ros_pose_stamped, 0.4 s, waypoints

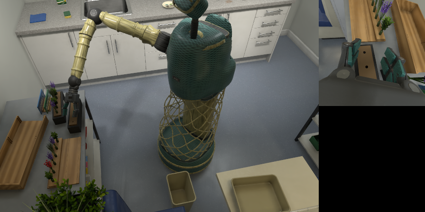R 795 -448 139, 64 37 -68, 52 -85 2, 66. Base. Camera 1157 789 1463, -47 -47 -74, -69 72 -2
pose: {position: {x: 0.7945, y: -0.4484, z: 0.1395}, orientation: {x: -0.880, y: -0.250, z: -0.390, w: 0.101}}
gripper: {position: 0.0663}
base: {forward: 0.0000, left: 0.0000, turn_left: 0.000}

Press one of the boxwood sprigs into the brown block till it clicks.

pose: {position: {x: 0.8151, y: -0.4288, z: 0.1392}, orientation: {x: -0.905, y: -0.131, z: -0.403, w: 0.048}}
gripper: {position: 0.0665}
